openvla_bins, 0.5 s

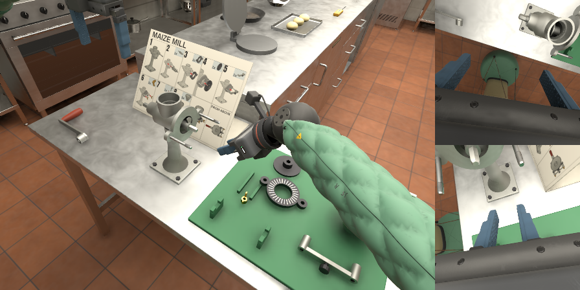R 25 5 665, -60 21 77, 63 -48 61, 30. L -245 -217 569, -5 73 68, 87 37 -33, 110. Base. Camera 620, 4 -73 -69

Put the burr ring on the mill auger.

188 166 148 79 174 109 176 128 128 128 128 128 128 255 128 128 128
